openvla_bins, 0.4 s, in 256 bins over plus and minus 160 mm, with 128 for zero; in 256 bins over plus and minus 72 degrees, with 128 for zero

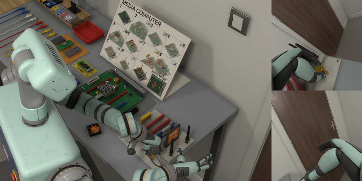R 184 198 1270, 34 -39 86, 94 16 -30, 81, tips 13 -10 103, 18 89 104, 3 90 105. L 64 235 1517, -1 70 72, -97 15 -16, 17, tips 13 -24 104, 18 -55 105, 4 -54 105. Base. Camera 1306, 1 -69 -72

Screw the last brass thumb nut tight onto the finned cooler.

128 128 128 128 128 128 255 128 128 128 128 128 128 128 128 128 108 96 132 128 116 116 8 128 126 127 128 129 128 128 128 128 128 128 128
